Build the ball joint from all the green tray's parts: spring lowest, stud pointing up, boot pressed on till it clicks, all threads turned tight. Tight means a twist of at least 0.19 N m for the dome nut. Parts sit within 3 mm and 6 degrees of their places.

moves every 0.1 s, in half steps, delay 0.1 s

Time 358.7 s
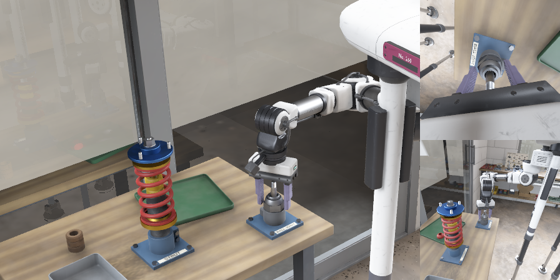C527 R520737623500600500409500542060e584690687

R500500500500398500500
R500500500500394500500e500484502
R500500500500392500500
R500500500500392500500
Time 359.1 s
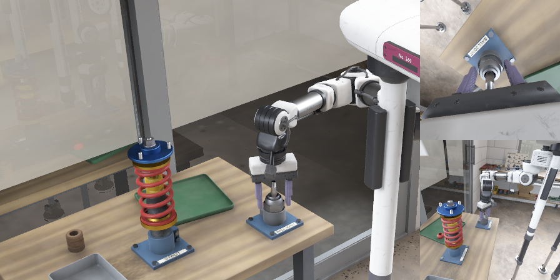C527 R520737623500600500404500472060e584686688

R500500500502394500500
R500500500502394500500e496482502
R500500500500392500500
R500500500500392500500
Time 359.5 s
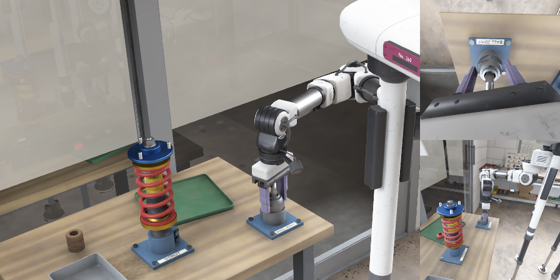C527 R520737623500600500450500413060e583682689

R500500500500394500500
R500500498500394500500e498488500
R500500500500394500500
R500500500500392500500
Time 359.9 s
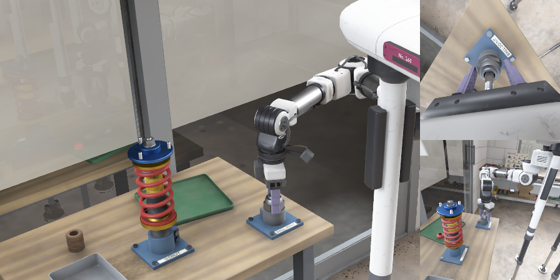C527 R520737623500600500524500403060e583678689

R500500500502392500500e498486502
R500500500502394500500
R500500500500394500500
R500498500500394500500
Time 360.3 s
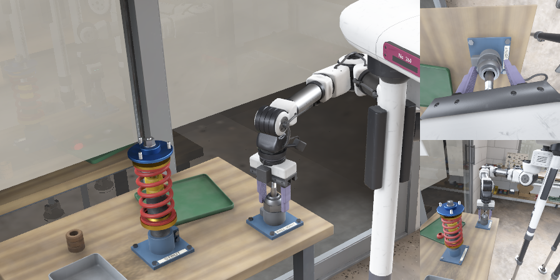C527 R520737623500600500579500438060e583676689

R500500500500392500500e500490500
R500500500500392500500
R500500500500394500500
R500500502502400500500
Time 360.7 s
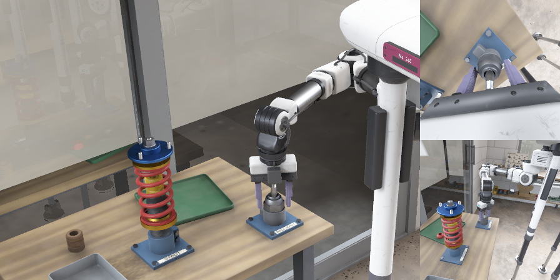C527 R520737623500600500600500510060e583673689

R500500500500434500500
R500500500500474500500
hold
R500500500500500500474
